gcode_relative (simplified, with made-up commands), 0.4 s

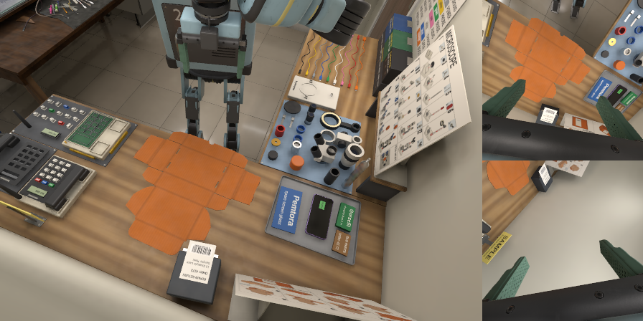R 447 -385 1318, 76 47 -45, 14 56 82, 110. L 426 71 1229, 0 -1 -100, 0 100 -1, 110. Base. Camera 907 141 1612, -53 2 -85, -7 100 7

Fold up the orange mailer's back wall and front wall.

T1 G91 G1 X41.6 Y55.7 Z-15.5 A14.8 B-3.9 C2.2 S110.0
